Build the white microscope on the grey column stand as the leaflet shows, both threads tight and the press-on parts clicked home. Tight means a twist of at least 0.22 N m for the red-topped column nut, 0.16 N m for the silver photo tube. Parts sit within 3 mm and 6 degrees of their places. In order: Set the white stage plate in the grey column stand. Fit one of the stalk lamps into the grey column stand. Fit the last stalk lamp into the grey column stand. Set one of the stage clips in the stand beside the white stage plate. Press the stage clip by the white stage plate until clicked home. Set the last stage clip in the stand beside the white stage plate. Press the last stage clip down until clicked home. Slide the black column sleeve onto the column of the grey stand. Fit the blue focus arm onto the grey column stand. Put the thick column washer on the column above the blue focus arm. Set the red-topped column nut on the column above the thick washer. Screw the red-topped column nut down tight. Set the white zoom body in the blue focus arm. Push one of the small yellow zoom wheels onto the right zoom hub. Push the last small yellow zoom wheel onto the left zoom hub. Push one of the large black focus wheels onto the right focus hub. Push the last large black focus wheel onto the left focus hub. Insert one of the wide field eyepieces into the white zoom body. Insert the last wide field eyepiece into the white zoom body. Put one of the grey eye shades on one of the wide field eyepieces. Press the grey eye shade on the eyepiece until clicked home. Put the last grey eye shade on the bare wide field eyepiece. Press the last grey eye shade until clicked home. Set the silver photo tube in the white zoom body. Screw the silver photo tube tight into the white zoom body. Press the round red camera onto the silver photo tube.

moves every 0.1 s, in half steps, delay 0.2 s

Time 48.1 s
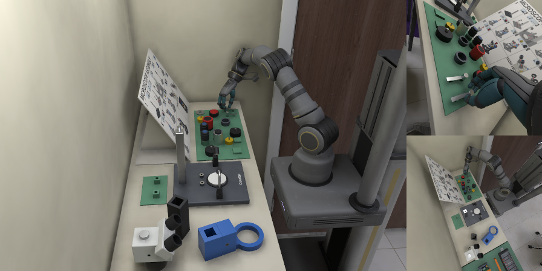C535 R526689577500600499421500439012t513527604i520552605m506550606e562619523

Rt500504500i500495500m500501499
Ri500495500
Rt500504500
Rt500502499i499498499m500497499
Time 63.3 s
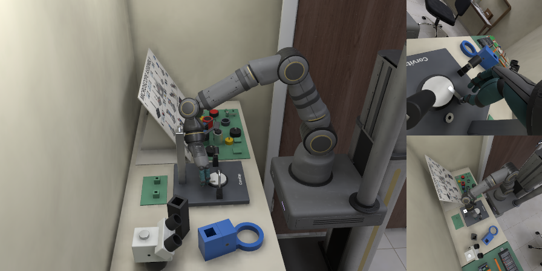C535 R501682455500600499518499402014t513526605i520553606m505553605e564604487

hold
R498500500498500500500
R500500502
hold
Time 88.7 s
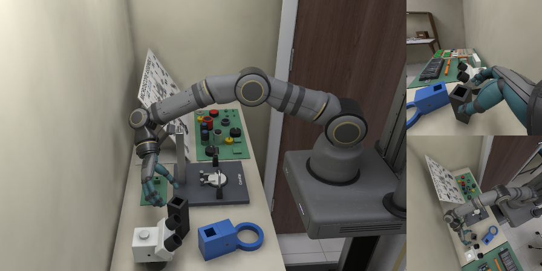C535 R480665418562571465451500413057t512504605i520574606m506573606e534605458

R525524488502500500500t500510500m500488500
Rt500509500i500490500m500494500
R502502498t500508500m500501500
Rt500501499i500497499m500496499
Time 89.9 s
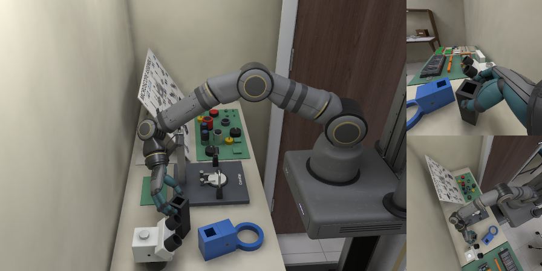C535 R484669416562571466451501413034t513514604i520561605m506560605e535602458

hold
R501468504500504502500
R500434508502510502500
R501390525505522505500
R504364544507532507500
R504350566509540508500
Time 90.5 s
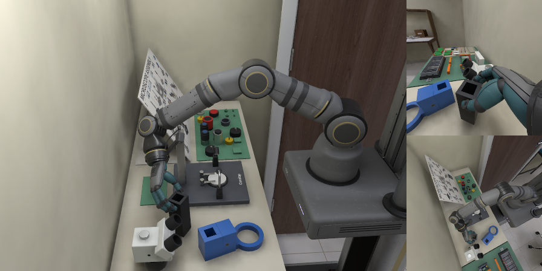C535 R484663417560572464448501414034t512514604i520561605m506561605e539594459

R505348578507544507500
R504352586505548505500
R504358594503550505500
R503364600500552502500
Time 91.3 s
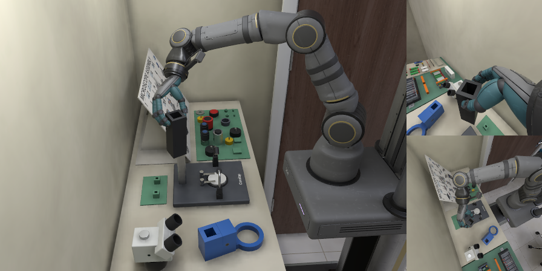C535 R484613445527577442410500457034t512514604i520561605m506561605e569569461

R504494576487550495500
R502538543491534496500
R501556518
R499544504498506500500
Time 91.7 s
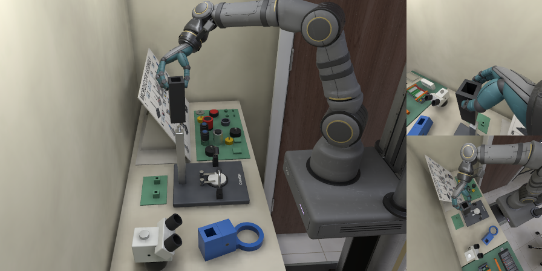C535 R484605462506572431400500491034t512514604i520561605m506561605e575566460

hold
R500504500500500500500
hold
hold
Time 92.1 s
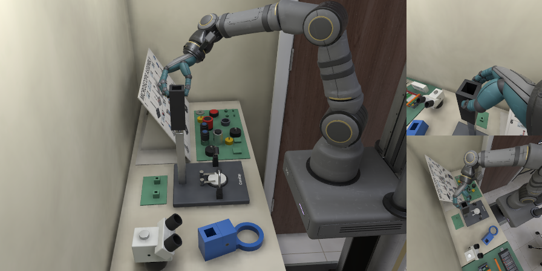C535 R484612463503571429400500496034t512514604i520561605m506561605e575566460

R500500500
R498504500t503525494i499489498
R498508502502500498500
R498512502
R498512502502500498500
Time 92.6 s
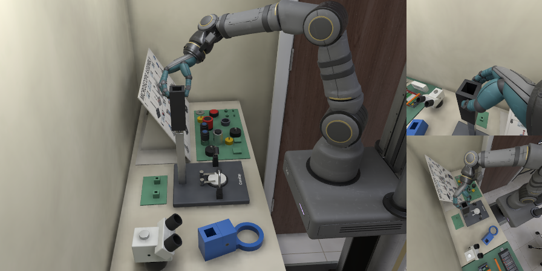C535 R484612463503571430400501496034t513514604i520561605m506561605e575566460

R498512500502500498500
R498512500t502524494
R500512500502500498500
R500510500
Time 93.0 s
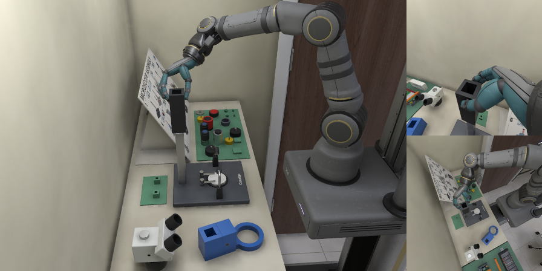C535 R484615463504572431400502496034t513514604i520561605m506561605e574567461

R500508502
R500508502
R500510502t502523495i499490498
R500510500
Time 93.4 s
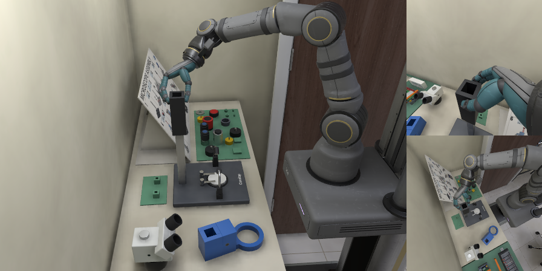C535 R484617463504573431400502496034t513514604i520561605m506561605e574567461

hold
hold
Rt502523495m499488496
hold
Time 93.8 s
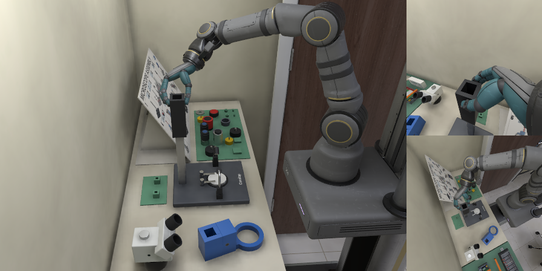C535 R484618463504573431400502496035t513513604i520560605m506560605e574567461

hold
R500530502
R500564502
R500594502
R500606500
R500610500
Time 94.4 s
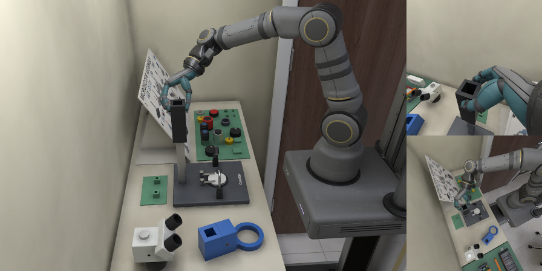C535 R484627463504572431400502496035t513513604i520560605m506560605e572568462

R500612500
R500614502e455530522
R500610502
R500600500
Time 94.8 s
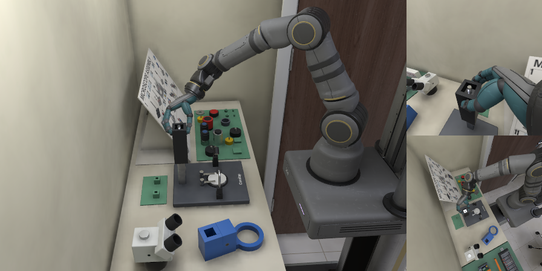C535 R484647463504572431400502496035t513513604i520560605m506560605e565572467

R500582500
R500558500
R500534500
R500514502
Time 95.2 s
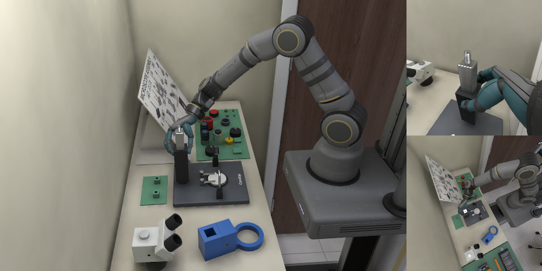C535 R484663463505572431400502495035t513513604i520560605m506560605e558578471

hold
R500502500
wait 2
R500500500t501512498i499495499m499494498
R500498500t500499500i500499500m500499500
Ri500501500m500501500
R499496504t500499500i500502500m500502500
R499480518t500499500i500502500m500502500
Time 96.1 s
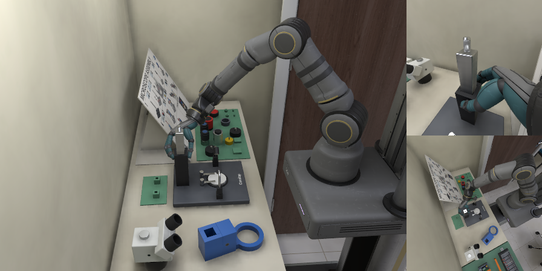C535 R484664463504573431400502496038t513511605i521561606m506561606e558578471

R497458536t500498500i500503500m500503500
R498434544502502498500t500493500i500509500m500509500
R499416538503504496500t500491500i500511500m500511500
R502386523507508493500t500494500
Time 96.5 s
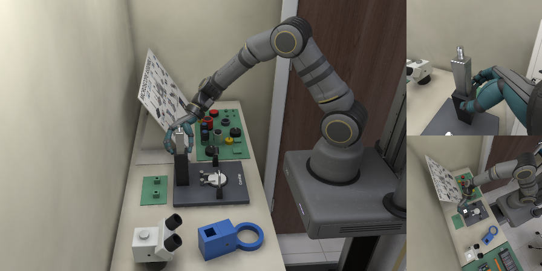C535 R483659468504573432400502496044t513509605i521566606m506566606e559577471

R505362505510512490500t500498500
R516352481517520483500
R525366456523528478500t500498500i499504500m499503500
R536406427529536475500t500497500i499505500m499504500
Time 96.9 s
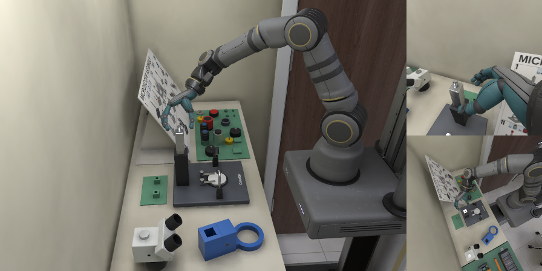C535 R485634469504578437401510506058t513503605i521574606m506574606e569569463

R541450410532540473500
R543490402529540477500
R539514404528538481500
R536530409525534484500
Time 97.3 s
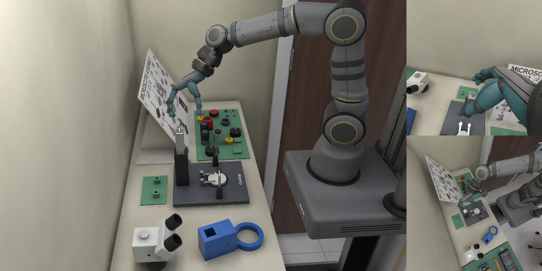C535 R492625456503587450406520529065t513500605i520579606m505578606e588563451

R533536413523532484500
R532542417521532486500
R532544417521532488500
R532548418522532490500
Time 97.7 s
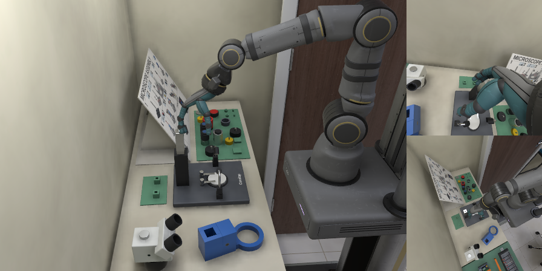C535 R498631440503593463416523550066t513500605i520579606m505578606e596562446

R532552418522532492500
R530556416522534494500
R533560415522536494500
R533568411522538494500
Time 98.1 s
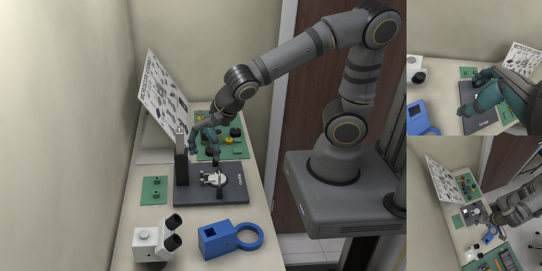C535 R504641426502597475429519568066t513500605i520579606m505578606e593562444

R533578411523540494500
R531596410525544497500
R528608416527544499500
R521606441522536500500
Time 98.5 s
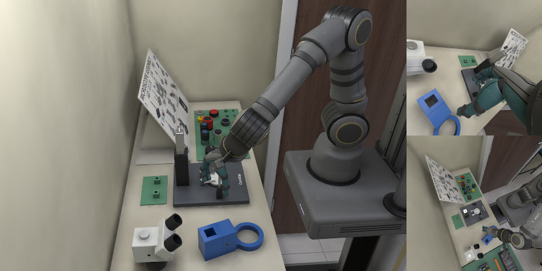C535 R511657409501600492451508587066t513500605i520579606m505578606e574566443

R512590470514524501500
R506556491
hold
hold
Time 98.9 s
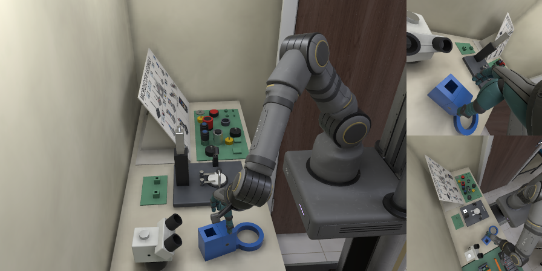C535 R513671403500600500464500593066t513500605i520579606m505578606e556577434

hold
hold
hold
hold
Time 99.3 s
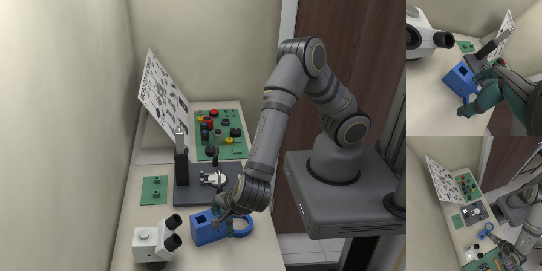C535 R513671403500600500464500593066t513500605i520579606m505578606e556577434

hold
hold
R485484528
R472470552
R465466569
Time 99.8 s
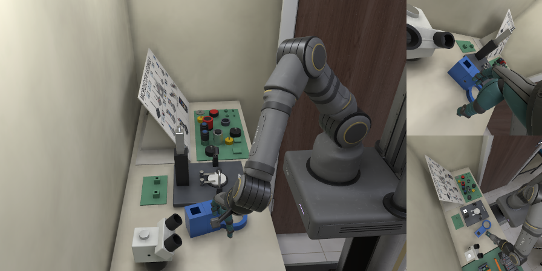C535 R513671403500600500464500593066t513500605i520579606m505578606e556576434

R467478565e514484533
R477508545
R487532524
R497534507
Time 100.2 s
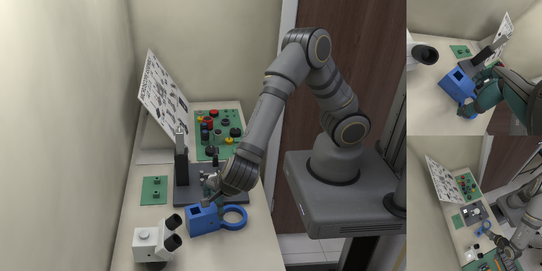C535 R507667414500600500464500593066t513500605i520579606m505578606e559573440

hold
R500504502
hold
hold
